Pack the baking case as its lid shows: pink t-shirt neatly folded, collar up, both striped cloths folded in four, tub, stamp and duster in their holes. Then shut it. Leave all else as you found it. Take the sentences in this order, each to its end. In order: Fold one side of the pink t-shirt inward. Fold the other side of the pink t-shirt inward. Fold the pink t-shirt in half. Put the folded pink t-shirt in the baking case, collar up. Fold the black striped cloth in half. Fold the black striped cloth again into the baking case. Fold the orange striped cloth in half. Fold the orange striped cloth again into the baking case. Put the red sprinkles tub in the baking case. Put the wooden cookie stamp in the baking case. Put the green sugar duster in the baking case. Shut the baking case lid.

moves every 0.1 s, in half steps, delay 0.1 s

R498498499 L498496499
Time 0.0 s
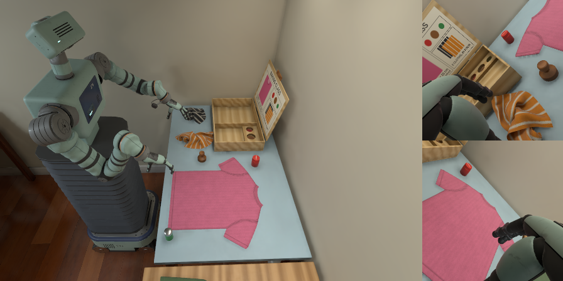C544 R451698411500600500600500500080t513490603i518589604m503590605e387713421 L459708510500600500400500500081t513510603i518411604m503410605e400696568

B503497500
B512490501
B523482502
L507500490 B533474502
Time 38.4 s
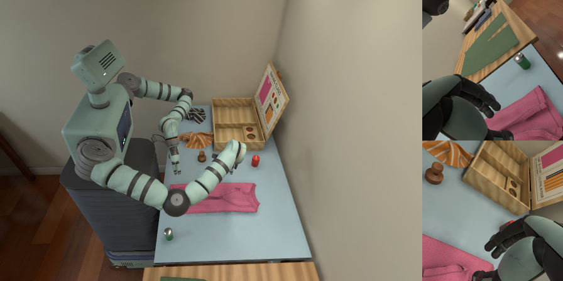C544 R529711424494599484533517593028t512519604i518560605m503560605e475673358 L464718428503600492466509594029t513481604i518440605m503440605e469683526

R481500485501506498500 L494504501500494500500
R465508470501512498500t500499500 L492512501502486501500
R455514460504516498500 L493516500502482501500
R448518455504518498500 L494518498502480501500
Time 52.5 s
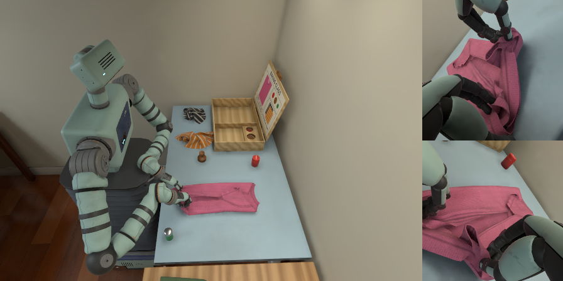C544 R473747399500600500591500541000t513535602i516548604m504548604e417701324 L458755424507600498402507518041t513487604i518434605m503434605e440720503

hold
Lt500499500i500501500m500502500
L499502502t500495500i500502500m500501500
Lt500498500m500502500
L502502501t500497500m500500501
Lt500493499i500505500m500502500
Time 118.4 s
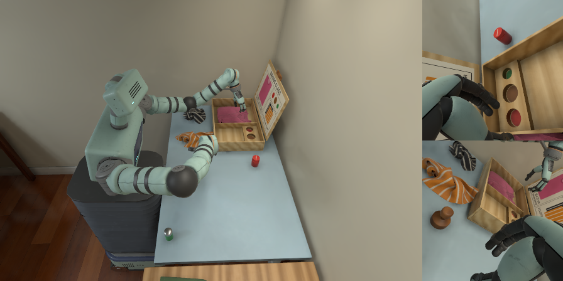C544 R506714445500600500533500594035t513516605i518563605m504563606e481643357 L546714542505597524440483578035t512484604i518437605m504437605e472705539

B500499500
L497496500
hold
hold
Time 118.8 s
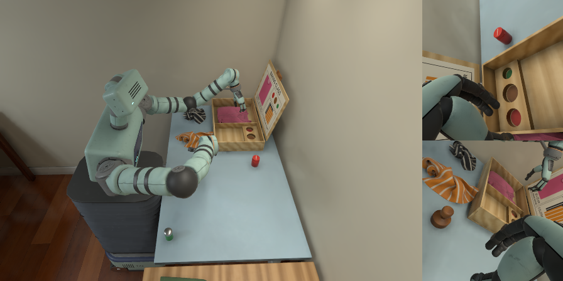C544 R506714444500600500533500594035t513516605i518563605m504563606e481643356 L546714542505597524440483578035t512484604i518437605m504437605e472705538

R496492499e504510495 L497490498e497488508
R496476499e504514488 L494472498e485460523
R496458499501500498500e499508484 L494454498e478432529
R494448498e497502488 L494444498500500497500e479422524
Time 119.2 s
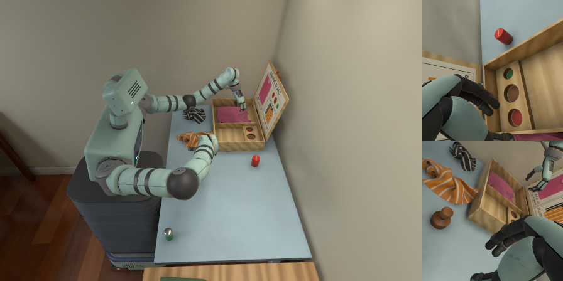C544 R506712444500600500533500594035t513516605i518563605m504563606e481644355 L546711542505597524440483578035t512484604i518437605m504437605e471701541

R495448496e496500492 L494446498e485426513
R497456498e495496496 L497456498e490434503
R501464498e496496499 L500462497e492438497
R501468498e497498500 L500468500e494440495
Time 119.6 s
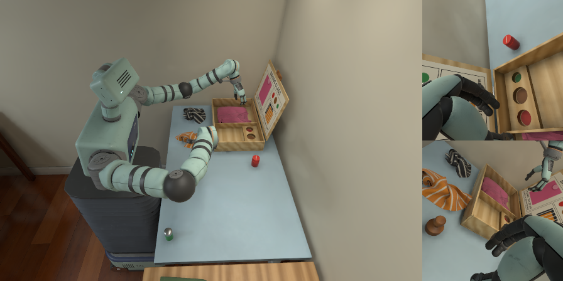C544 R505700444501600500533499594035t513516605i518563605m504563606e480642352 L545700542506597524440484578035t512484604i518437605m504437605e466685545

R501478498e497506500 L500480500499500502500e494448495
R498494499500500500500e502518501 Le500472497
Re503516500 L497500498
L500498497
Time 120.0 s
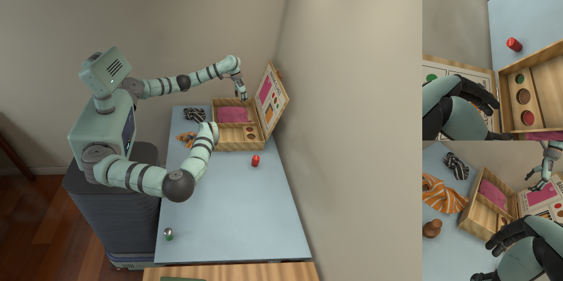C544 R506696444501600500533500594035t513516605i518563605m504563606e479643352 L546696542505597524440484579035t512484604i518437605m504437605e465674545

R498494499500500500500
R497494498
L490496500i500501500m500501500
L471500508499504502500
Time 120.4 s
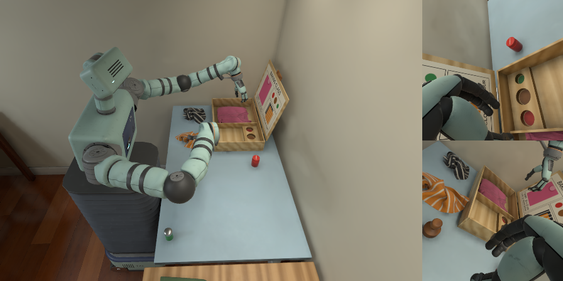C544 R506696444500600500533500594035t513516605i518563605m504563606e479643352 L546696542505597523440484579035t512484604i518437605m504437605e465675545

L454506518496510505500t500499500
L443514525494512505500t501495500i500503500m500501500
L439520527491512506500t501500500i499500500m499500500
L434522527491514506500t501495500i500504500m500502500
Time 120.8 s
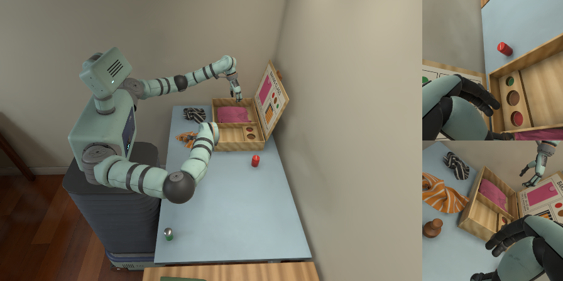C544 R506696444500600500533500594035t513516605i518563605m504563606e479643352 L538699546504598521445485582033t512483604i518438605m504438605e458678551

L428528528491516508500t500501500i499500500m500500501
L427534530491516508500t500495500i500503500m500502500
L428538528490518507500t499500500i500501500m500502500
L429542526488518509500t500497499i500503499m500502499
